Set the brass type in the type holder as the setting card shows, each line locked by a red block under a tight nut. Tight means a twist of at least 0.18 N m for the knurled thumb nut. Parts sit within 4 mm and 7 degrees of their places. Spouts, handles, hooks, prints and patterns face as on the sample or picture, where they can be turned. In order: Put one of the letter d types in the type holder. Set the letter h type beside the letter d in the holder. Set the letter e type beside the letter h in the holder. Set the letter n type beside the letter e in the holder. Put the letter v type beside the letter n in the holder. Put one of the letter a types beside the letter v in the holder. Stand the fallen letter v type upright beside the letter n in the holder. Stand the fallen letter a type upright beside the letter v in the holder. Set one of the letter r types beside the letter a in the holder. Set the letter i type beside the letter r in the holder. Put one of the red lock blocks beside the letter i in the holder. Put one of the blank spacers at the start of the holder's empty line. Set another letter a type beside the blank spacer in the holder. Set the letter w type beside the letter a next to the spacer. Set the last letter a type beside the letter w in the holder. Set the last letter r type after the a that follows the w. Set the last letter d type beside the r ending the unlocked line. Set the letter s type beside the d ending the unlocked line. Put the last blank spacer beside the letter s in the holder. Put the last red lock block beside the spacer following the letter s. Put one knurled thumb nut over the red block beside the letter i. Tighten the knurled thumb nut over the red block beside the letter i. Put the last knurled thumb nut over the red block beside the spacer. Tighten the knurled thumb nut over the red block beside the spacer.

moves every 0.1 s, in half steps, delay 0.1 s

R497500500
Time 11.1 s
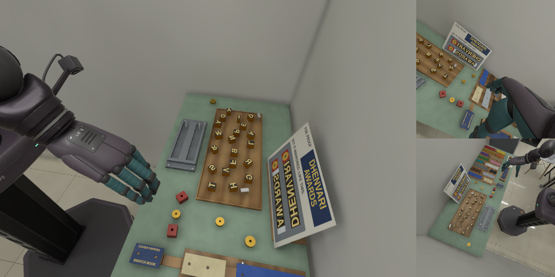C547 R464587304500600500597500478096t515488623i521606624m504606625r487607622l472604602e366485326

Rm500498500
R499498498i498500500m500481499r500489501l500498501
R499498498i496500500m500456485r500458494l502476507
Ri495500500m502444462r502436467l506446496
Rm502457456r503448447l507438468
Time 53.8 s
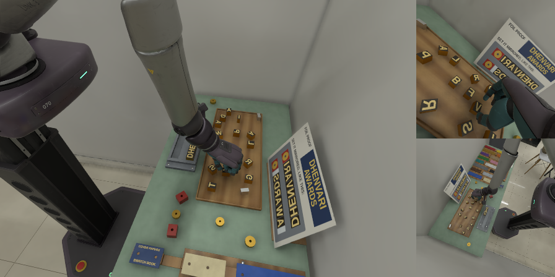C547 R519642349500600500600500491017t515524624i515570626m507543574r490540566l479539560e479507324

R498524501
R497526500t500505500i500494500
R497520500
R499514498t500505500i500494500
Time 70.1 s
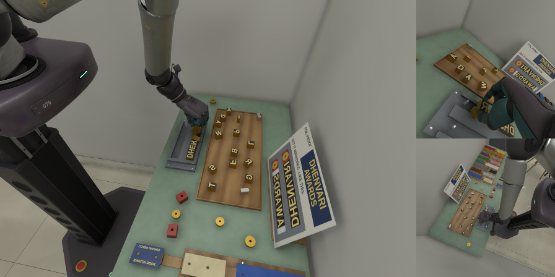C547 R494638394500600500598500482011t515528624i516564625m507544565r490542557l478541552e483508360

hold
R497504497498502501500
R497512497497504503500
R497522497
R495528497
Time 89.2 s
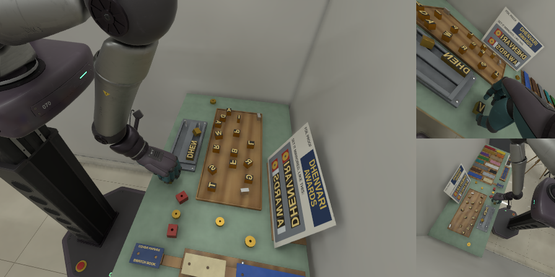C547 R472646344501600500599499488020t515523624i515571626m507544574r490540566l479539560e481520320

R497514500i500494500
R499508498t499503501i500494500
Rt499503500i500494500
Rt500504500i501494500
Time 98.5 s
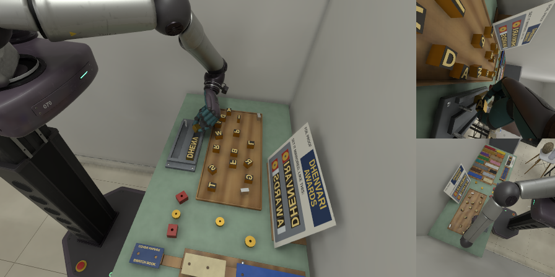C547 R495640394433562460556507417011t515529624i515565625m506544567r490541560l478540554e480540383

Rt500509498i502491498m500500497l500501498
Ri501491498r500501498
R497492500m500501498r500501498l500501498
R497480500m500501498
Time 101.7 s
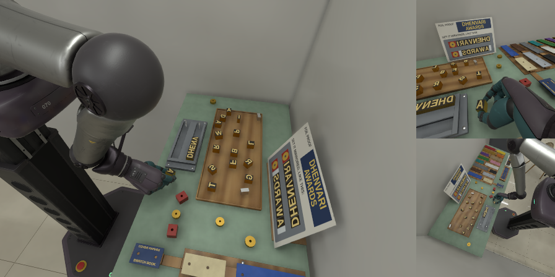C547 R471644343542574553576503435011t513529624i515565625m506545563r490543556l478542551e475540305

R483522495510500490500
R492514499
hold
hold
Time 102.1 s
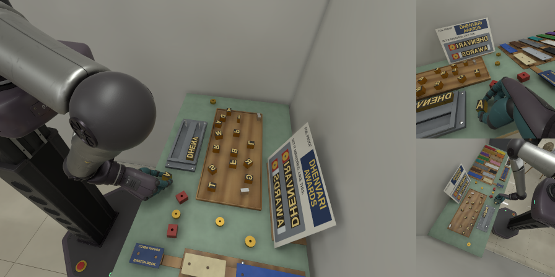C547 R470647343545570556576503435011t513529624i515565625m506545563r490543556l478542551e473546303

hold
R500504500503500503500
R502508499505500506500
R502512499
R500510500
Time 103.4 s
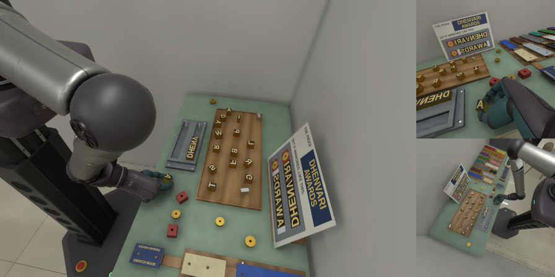C547 R470650343543570558576506435011t514529625i515565625m506545563r490543556l478542551e472547303

Rt499500500i500501500
Rt499498500i500502500
R497496500t500499500
R497484500t500497500i500502500
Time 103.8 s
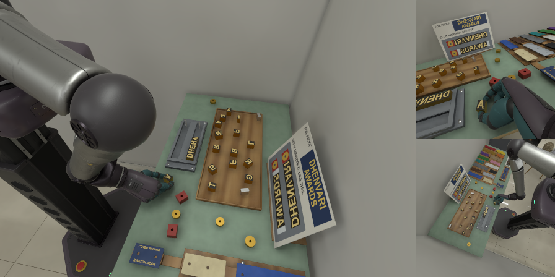C547 R470649343543570558576506435014t513527625i515567625m506545563r490543556l478542551e473546303

R498470501t500495500i500504500m500500501
R503458500497498503500t501494500i500505500m500499505r500498504l500500503
R506456501494496505500t501496500m500498507r500499504l501498505
R513464500486492511500m500498508r500497504l500499503
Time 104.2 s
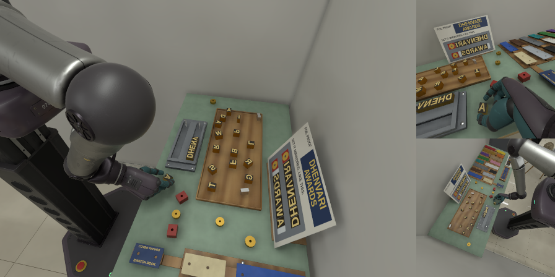C547 R471644343542571557577506436021t514522625i515571625m506544567r490541559l478541554e474540303

R519476498477488516500t501500500m500500506r500499505l501498505
R526486500469486522500m500501504r500499505
R525490503463484525500m500500502l501499504
R522488505459484526500m500500502
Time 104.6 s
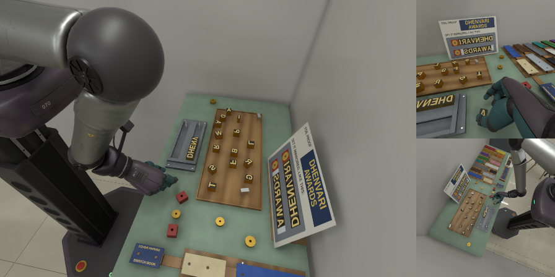C547 R474642342530583548580506441021t515522625i515572625m506544573r490540565l479539559e478527311

R515486506456484525500r500500501
R509482508456484525500e524418615
R503482510455486524500
R497486513455488521500
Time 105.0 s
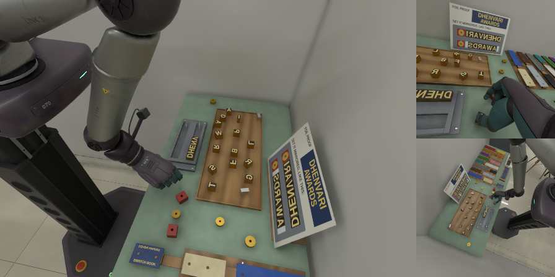C547 R476640342513595528585503447021t515522625i515572625m506543574r490540566l479539559e482514328

R490494513457490520500
R482502512461492516500
R479508512467494514500
R479518509476496509500
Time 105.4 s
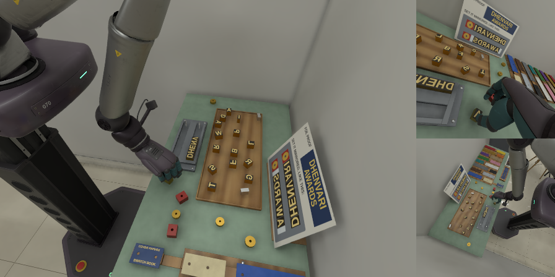C547 R473640344503600506587500451021t515522625i515572625m506543574r490540566l479539559e484510347

R484524505
R490520500
hold
hold
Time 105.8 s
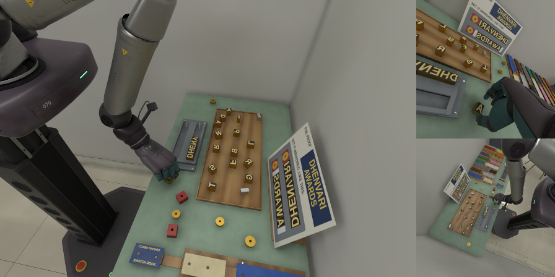C547 R471643344501600500588500452021t515522625i515572625m506543574r490540566l479539559e485514351

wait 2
R499508498498504501500
R500516500498508501500
R500524500498510501500
R499526498t500506500i500495500
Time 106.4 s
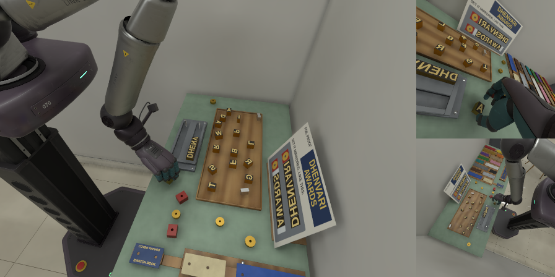C547 R472645344500600499587499450021t515522625i515572625m506543574r490540566l479539559e485516352

R499522498500506500500
R499516498t500506500i500495500
Rt500505500i500494500
R499504498500500500500t500505500i500495500
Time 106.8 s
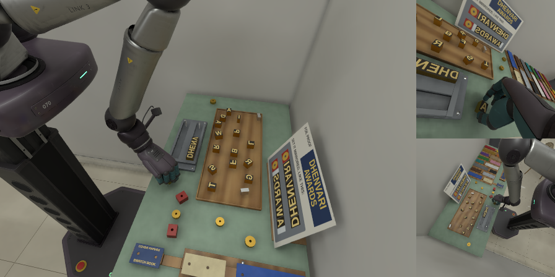C547 R472648344500600499585500447013t515527625i515567626m506543574r490540566l479539559e486519352

R499500498t500502500i500494500
Rt500504499i500496499m500500499
Rt501508497i501493497m500500497r500500498l500500498
R497498500r500500497
R499486498t501511498i501491498m500500497l501500497
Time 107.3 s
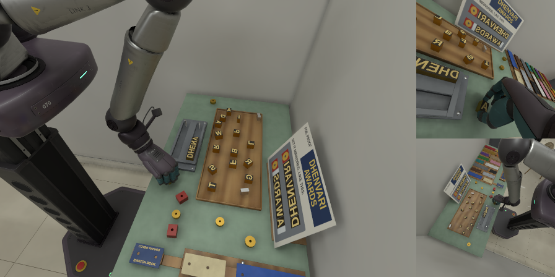C547 R472648344500600499585500447010t515529625i515565625m507544573r490540565l479539559e486519352

R499472498m500500497r500500497
R501450502t500509498m500500497r500500497l501501497
R503438507500498500500
R518434529501494502500m500500497r500500497l500500498
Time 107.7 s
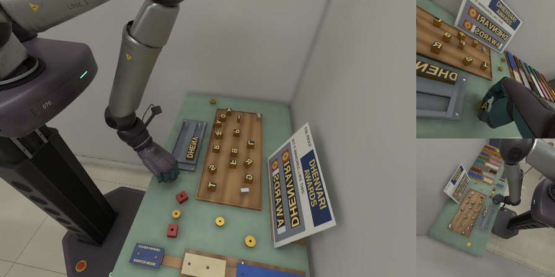C547 R472645344500600499585500447010t515530625i515565626m507544569r491540562l479539556e485515352

R533442553501488502500t501509498m500500497r500501498l500500498
R544450583501480502500
R549458605500474500500m500501498r499501499l500501499
R551468621500470500500
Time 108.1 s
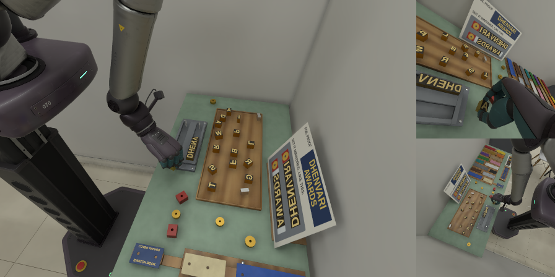C547 R477634354499600500589501454010t515529625i515565626m507544566r491541559l479540553e479499360

R554480626500468500500r499501499l500501499
R554496626502468499500
R553506622502468499500
R547516609502474499500
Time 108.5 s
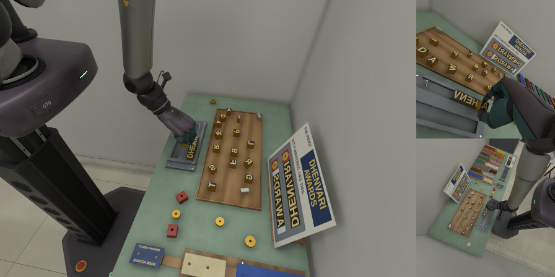C547 R486632374499600499595500470010t515530625i515565626m507545565r490541558l478541552e475495371

R539520589502478499500
R525526560
R514526533
R504520512
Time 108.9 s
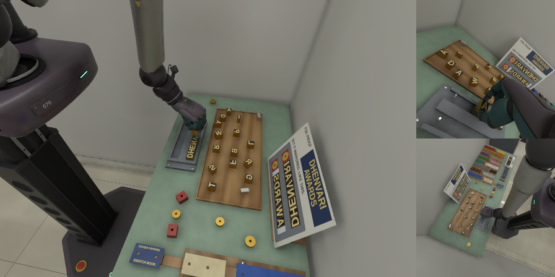C547 R493636388500600500598500481010t515530625i515565626m507545565r490541558l478541552e474498378

R498510504500498500500
R498502501
hold
hold
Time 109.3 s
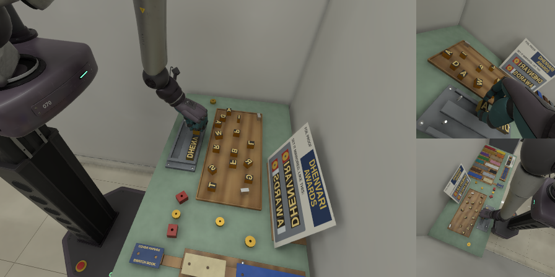C547 R493638389500600500598500482010t515530625i515565626m507545565r490541558l478541552e475500378

R496504498499500498500
R495510497497498497500
R495520497496498498500
R495526497
R497528497
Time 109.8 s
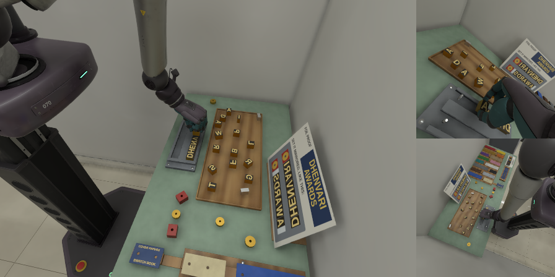C547 R493640389501600498599499483010t515530625i515565626m507545565r490541558l478541552e476503380

R497526497
R499520496
R496514495
hold
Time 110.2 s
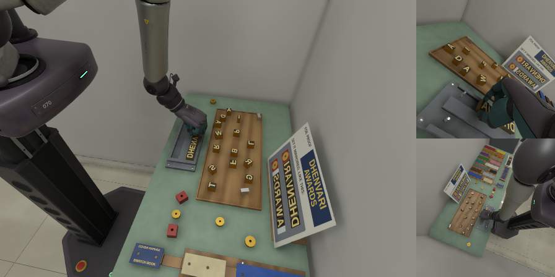C547 R493644389500600498599499483010t515529625i515565626m507545565r490541558l478541552e477507380

R497502497
hold
hold
R499500498t500505499i501495499
R499498498t499500500i500499500
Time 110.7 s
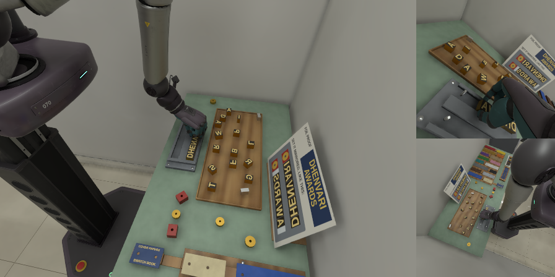C547 R493645389500600498599499483010t515529625i515565626m507545565r490541558l478541552e477507380

Rt500498500i500502500
R499496498t500499500i500501500
R497486497t500498500i500502500
R499474498t500496500i500504500
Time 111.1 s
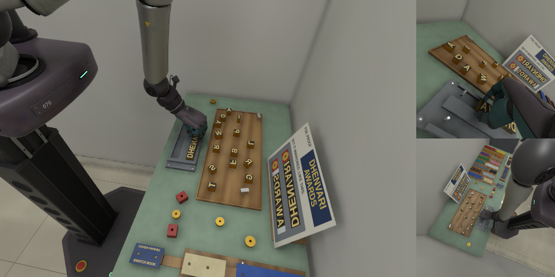C547 R493644389500600498599499483013t515527625i515567626m507545565r490541558l478541552e477507380

R502458496t500493499i500506499m500499503r500500502l500499503
R508452491t500495499m500499505l500499504
R528460477i500502500m499500506r500499506l500499503
R547476462502502499500m499500506
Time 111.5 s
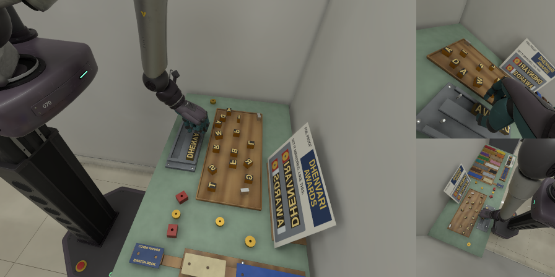C547 R494638387501600498599499483021t514522624i515572625m507544569r490541561l478540556e475500378

R568492447503502500500r500499505l500500502
R580502440m500500502r500500502
R576508441503500500500m500500502r500500502
R561514451503500500500l501500502
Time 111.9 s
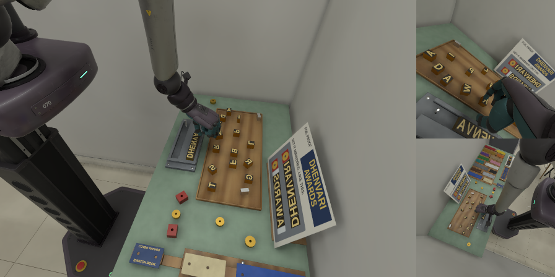C547 R507637379500600499598500482022t514522624i515573626m506544573r490540565l478540557e477499370

R538522467m500500501
R519526482
R507520492
Rl500499501
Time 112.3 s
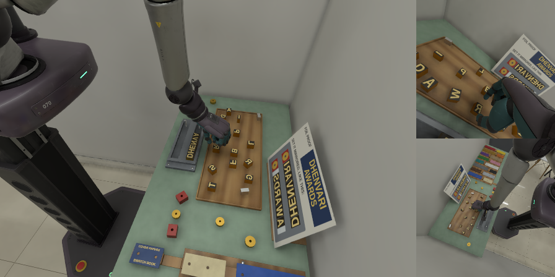C547 R512641375500600500598500482021t514522624i515572626m506543574r490540566l479540559e480502366

hold
R497500500
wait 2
R498506501500504500500
R498516501
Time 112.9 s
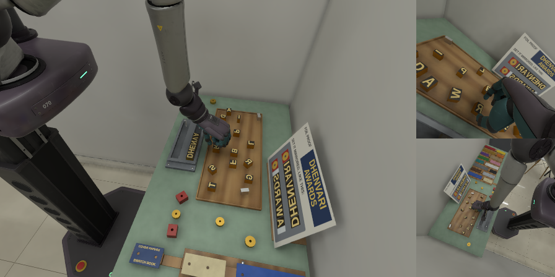C547 R512642375500600500598500482021t514522624i515572626m506543574r490540566l478539560e480503366

R498524501500506500500
R497526500t501504500i500493499
R497520500
R497514500
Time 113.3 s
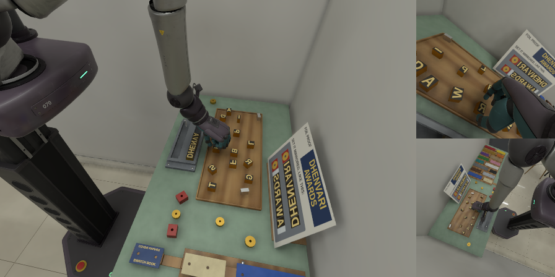C547 R512646375500600500598500479018t515523624i515569625m506543574r490540566l478539560e481507367

Rt500503500i500496500
Rt500503500i500497500
Ri500496500
Rt500500501i500496500
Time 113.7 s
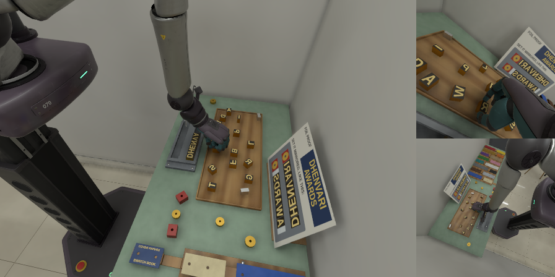C547 R512647375500600500598500479012t515527624i515564625m506543574r490540566l478539560e481508368

Rt500502499i500497499l501500499
Rt500506498i501494498m500500497r500500497l501501497
R497488497t501507498
R499476498t501508499i501494499m500500497r500500497
R499454498m500500497r500500497l500500498
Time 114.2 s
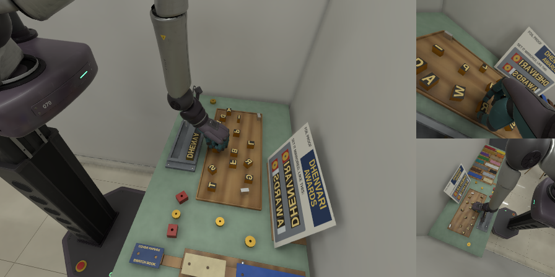C547 R512647375500600500598500479012t515527624i516563625m506544572r490540564l479540557e481508368

R496442501t500507499m500500497l500500498
R488442510m500500497r500500497l500500498
R475452523i501493498m500500497r500500497l501501498
R457466545
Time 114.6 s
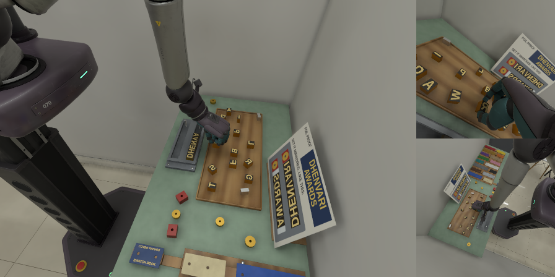C547 R511638376500600500598500479011t515528624i516564626m506544568r490540561l478540555e478499369

R441476563502498499500m500500497r500501498l500501498e479480540
R430484572500496500500e479490548
R430490572e481496549
R439496562m500501499r500501499e483502549
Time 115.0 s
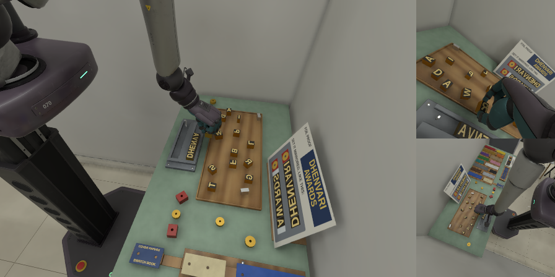C547 R502634386500600500598500481011t515527624i516563625m506544565r490541558l478541553e474496376

R452506549500498500500e490510542
R470516530e498520530
R481522515
hold
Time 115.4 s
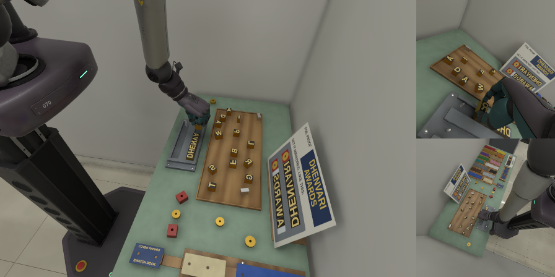C547 R495636394500600500598500481012t515527624i516563625m506545564r490542558l478541552e473499381

R496508501
hold
hold
hold
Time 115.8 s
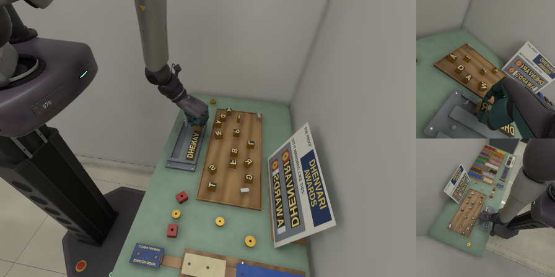C547 R494638394500600500598500482012t515527624i516563625m506545564r490542558l478541552e473500382

R497504497497502500500
R496512495496504498500
R496522495494504499500
R497528497
R500528497
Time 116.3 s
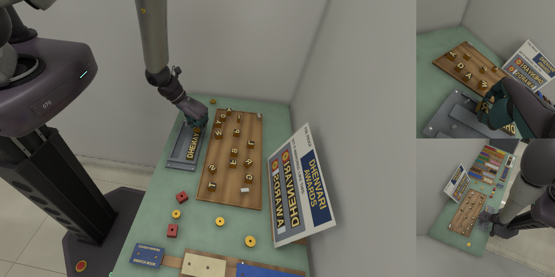C547 R494641394500600497598499480012t515527624i516563625m506545564r490542558l478541552e474503384

R499526496
R499520496
R497514497
R497506497t501507498r500501499
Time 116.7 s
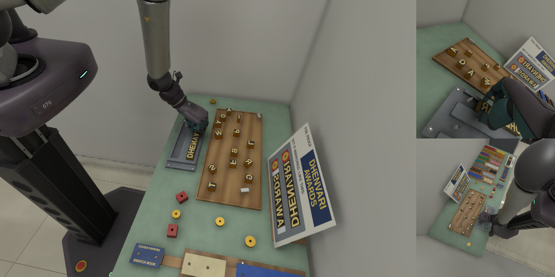C547 R494645394500600497598499480012t515527624i516563625m506545564r490542558l478541552e475507385

hold
hold
hold
Rt501505499i500495499
Rt500502500i500499500
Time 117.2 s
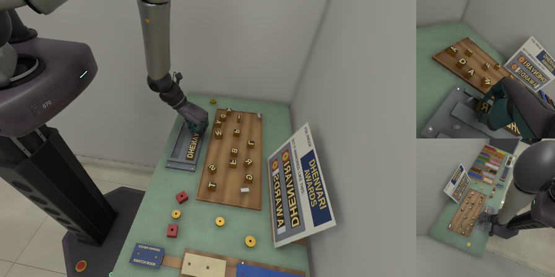C547 R494645394500600497598499480012t515527624i516563625m506545564r490542557l478541552e475507385

Rt500499500i500501500
R497496497
R497486497t500497500i500503500
R499472498t500496500i500505500
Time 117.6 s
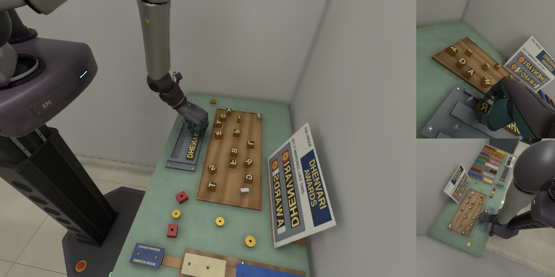C547 R494645393500600497598499480014t515525624i516565625m506545564r490542557l478541552e475507385

R504458502502492499500t500495500i500507500m500500502r500500503l500499502
R513452507502482499500t500498500m500499507r500500504l501498503
R531460516502462499500t500499500m500499508r500499503l501499505
R550472527500442500500m500499507r500497504
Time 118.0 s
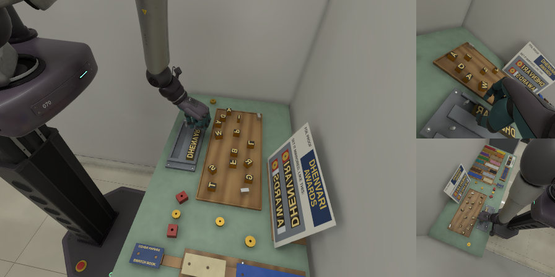C547 R496638395501600498599499488021t515522624i516572625m506544570r490542560l479539555e473500382

R569482537503422500500i499500500r500498504l500500503
R581490543503410500500r500499505
R586494546503404500500m500500501r500500502l500500502
R588498545503402500500r500500502
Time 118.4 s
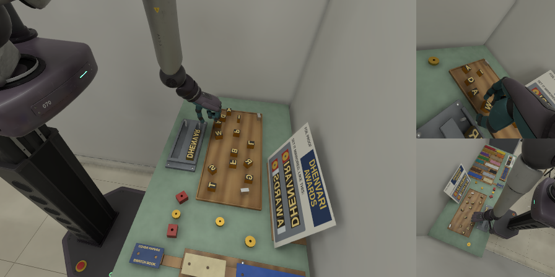C547 R508636402501600499594499534021t515522624i515572626m506543574r490540565l479539559e477499372

R587500548503400500500
R588502545503400500500
R589506543502402499500
R593506538502406499500e525686318
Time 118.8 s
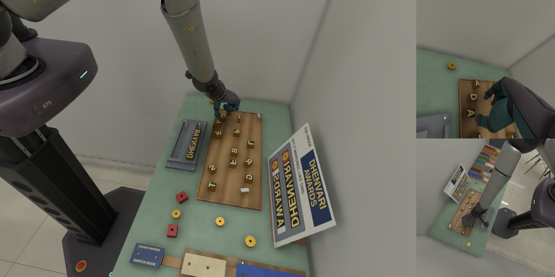C547 R522637411500600500561500579021t515522624i515572626m506543574r490540566l479539559e484510347

R588508529500418497500
R573510520502432499500
R546518512504452499500
R523524507503472500500
